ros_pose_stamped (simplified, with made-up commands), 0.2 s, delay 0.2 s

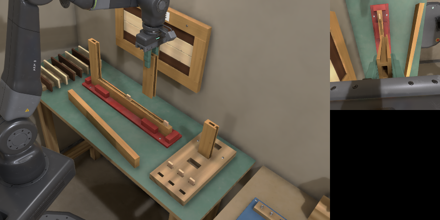R 489 -250 317, -1 0 -100, -95 32 1, 22. Base. Camera -413 -644 973, 70 25 -66, 40 -91 8
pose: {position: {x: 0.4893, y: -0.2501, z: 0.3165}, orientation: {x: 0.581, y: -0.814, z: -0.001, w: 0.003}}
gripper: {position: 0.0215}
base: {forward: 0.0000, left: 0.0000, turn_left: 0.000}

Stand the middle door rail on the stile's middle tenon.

pose: {position: {x: 0.5257, y: -0.1642, z: 0.2777}, orientation: {x: 0.581, y: -0.814, z: -0.003, w: 0.001}}
gripper: {position: 0.0000}
base: {forward: -0.0002, left: -0.0001, turn_left: 0.000}
